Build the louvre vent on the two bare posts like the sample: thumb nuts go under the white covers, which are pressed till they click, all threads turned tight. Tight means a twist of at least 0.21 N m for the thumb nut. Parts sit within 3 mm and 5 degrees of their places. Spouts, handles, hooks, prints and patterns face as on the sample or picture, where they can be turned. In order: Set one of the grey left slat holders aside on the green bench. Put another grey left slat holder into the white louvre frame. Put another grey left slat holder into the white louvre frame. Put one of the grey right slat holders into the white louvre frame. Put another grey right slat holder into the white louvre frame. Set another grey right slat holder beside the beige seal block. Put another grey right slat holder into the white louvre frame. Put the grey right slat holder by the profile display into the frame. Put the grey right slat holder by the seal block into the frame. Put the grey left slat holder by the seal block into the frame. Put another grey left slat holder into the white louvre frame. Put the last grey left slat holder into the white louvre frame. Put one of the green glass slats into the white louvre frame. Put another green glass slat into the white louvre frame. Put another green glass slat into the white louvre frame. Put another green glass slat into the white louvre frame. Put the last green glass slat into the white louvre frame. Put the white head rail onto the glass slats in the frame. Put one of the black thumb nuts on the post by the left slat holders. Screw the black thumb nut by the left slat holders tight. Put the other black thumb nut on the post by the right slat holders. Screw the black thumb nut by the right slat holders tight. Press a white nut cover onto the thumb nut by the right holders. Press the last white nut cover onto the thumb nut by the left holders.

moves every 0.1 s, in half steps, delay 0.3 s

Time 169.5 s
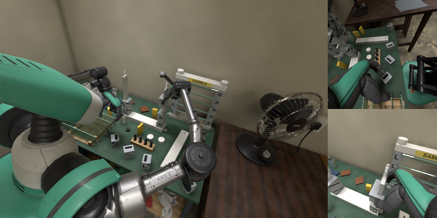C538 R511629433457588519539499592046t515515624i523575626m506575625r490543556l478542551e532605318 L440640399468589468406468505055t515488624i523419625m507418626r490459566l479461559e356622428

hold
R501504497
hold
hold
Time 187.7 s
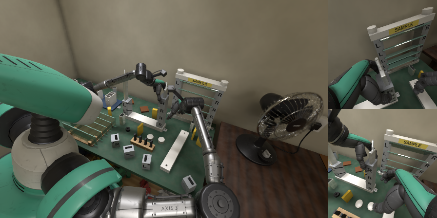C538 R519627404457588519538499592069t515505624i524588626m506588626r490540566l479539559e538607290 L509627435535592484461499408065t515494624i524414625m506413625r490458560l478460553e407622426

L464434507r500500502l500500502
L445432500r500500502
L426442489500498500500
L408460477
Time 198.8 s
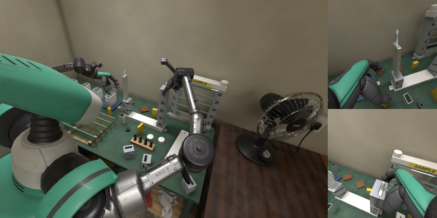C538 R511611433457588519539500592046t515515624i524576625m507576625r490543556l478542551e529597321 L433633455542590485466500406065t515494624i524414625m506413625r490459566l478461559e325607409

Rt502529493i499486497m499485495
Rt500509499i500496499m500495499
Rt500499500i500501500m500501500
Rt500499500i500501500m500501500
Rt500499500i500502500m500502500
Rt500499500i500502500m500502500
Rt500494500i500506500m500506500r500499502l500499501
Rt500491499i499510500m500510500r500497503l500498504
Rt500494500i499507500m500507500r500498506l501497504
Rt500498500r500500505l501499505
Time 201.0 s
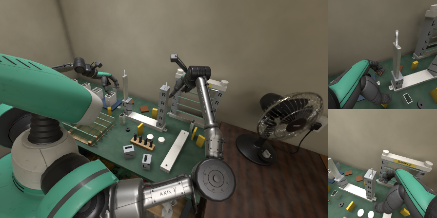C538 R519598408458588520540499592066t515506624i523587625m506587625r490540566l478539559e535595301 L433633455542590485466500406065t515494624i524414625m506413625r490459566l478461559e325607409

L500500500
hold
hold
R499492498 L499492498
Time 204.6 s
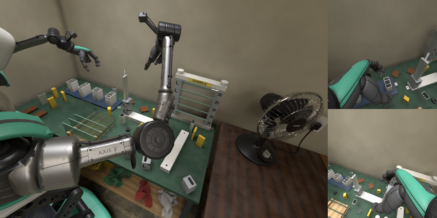C538 R487571419457588519539499592066t515506624i523587625m506587625r490540566l478539559e497583320 L401605470541590485466500406065t515494624i524414625m506413625r490459566l478461559e299588422

B491533500
B493525500
B495516499
B497508500
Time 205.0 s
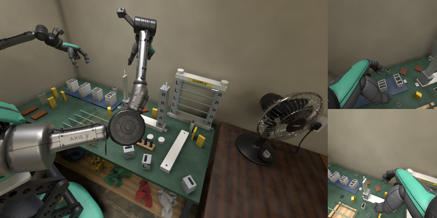C538 R469571427457588519539499592066t515506624i523587625m506587625r490540566l478539559e479583328 L383606478541590485466500406065t515494624i524414625m506413625r490459566l478461559e281588430

hold
hold
hold
hold
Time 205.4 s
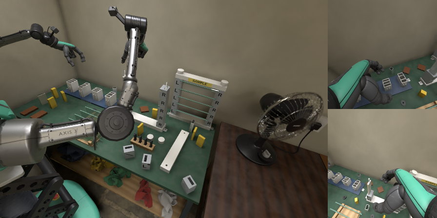C538 R463570429457588519539499592066t515506624i523587625m506587625r490540566l478539559e471583331 L378605480541590485466500406065t515494624i524414625m506413625r490459566l478461559e273588433

hold
E496501
E476504
E447509
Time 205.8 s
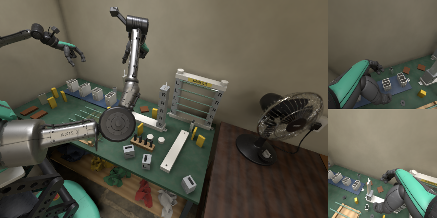C538 R464571429457588519539499592066t515506624i523587625m506587625r490540566l478539559e471583331 L378605480541590485466500406065t515494624i524414625m506413625r490459566l478461559e274588433

E422513
E415514
E432511
hold
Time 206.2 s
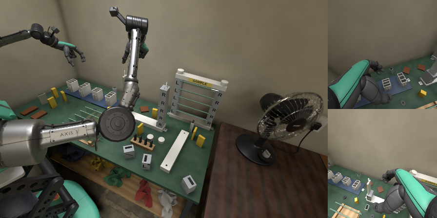C538 R464571429457588519539499592066t515506624i523587625m506587625r490540566l478539559e471583331 L378605480541590485466500406065t515494624i524414625m506413625r490459566l478461559e273588433

hold
hold
hold
hold
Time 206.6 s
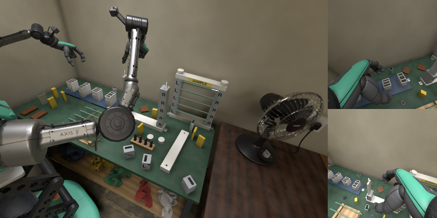C538 R464571429457588519539499592066t515506624i523587625m506587625r490540566l478539559e471583331 L378605480541590485466500406065t515494624i524414625m506413625r490459566l478461559e273588433

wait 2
R500526481500508500500t500498500i500502500m500502500
R502556461500516500500
R505576446500520500500
R506582440500522500500
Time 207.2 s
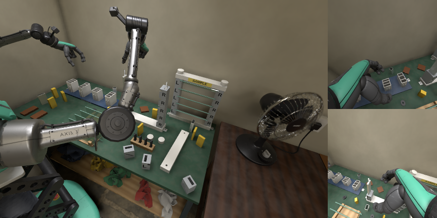C538 R464571429457588519540499592066t515506624i523587625m506587625r490540566l478539559e471583331 L378605480541590485466500406065t515494624i524414625m506413625r490459566l478461559e273588433

R504586440500524500500
R504586440500524500500
R504586440499522502500
R504586440499522502500
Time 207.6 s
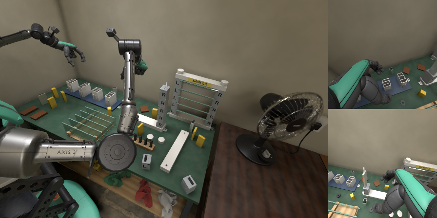C538 R465588417461588526554499584069t515505624i523589625m506589625r490540566l478539559e474592316 L378605480541590485466500406065t515494624i524414625m506413625r490459566l478461559e273588433

R505586441500524500500e486496405
R505586441498524499500
R504586440497524501500
R504586440499524502500
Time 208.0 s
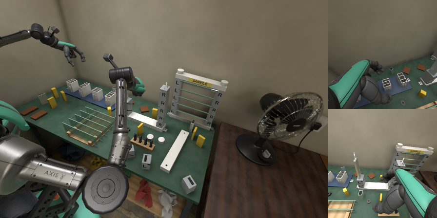C538 R466606405466588533568499573069t515505624i523589625m506589625r490540566l478539559e473598295 L378605480541590485466500406065t515494624i524414625m506413625r490459566l478461559e273588433

R504586440500524500500
R504586440500522500500
R504586440500522500500
R505586441499524502500
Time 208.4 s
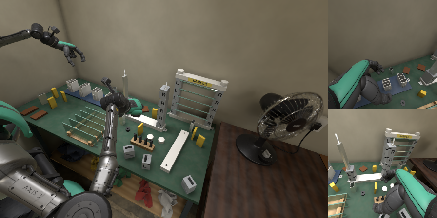C538 R468625393472588538581500559070t515505624i523589625m506589625r490540566l478539559e469594276 L378605480541590485466500406065t515494624i524414625m506413625r490459566l478461559e273588433

R505586441499526502500
R504586443500524500500 L500500500
R503574449498520499500
R503558459498516499500
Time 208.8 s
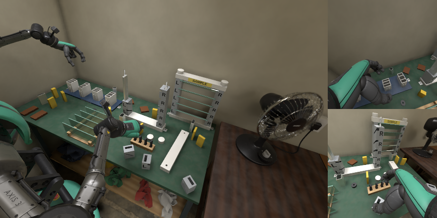C538 R469644380479588542590500544070t515505624i523589625m506589625r490540566l478539559e464585265 L378605480541590485466500406065t515494624i524414625m506413625r490459566l478461559e273588433

R503532478500510500500
hold
R500500500
hold
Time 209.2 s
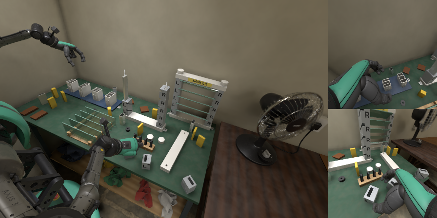C538 R470659370485588545595500532070t515505624i523589625m506589625r490540566l478539559e463583263 L378605480541590485466500406065t515494624i524414625m506413625r490459566l478461559e273588433

R499502502t500502500
R500524514498502499500t500506500i500498500m500498500
R500548526t500501500
R497556529
R495552526500502500500
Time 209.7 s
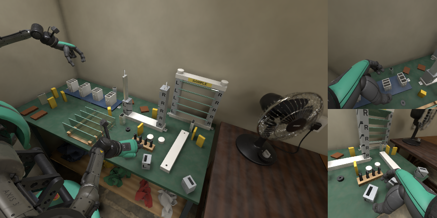C538 R470660371486588545595500531069t515505624i523589625m506589625r490540566l478539559e463584263 L378605480541590485466500406065t515494624i524414625m506413625r490459566l478461559e273588433

R495546523
R494538520
R495524511
hold
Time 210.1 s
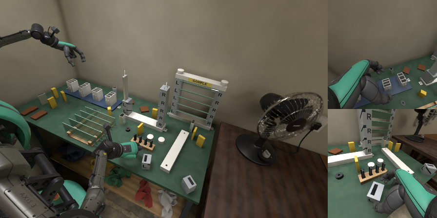C538 R470671377486588544596500529066t515506624i523587625m506587625r490540566l478539559e463598268 L378605480541590485466500406065t515494624i524414625m506413625r490459566l478461559e273588433

R500500500
hold
hold
hold
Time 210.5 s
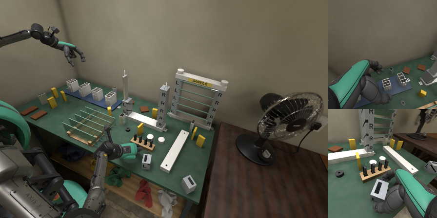C538 R469676379487589545596500529066t515506624i523587625m506587625r490540566l478539559e463604270 L378605480541590485466500406065t515494624i524414625m506413625r490459566l478461559e273588433

Rt500506500i500495500m500495500
hold
Ri500495500m500495500
Rt500505500i500495500m500495500
Rt500504500i500495500m500495500
Rt500504500i500495500m500495500
Rt500499500i500495500m500495500
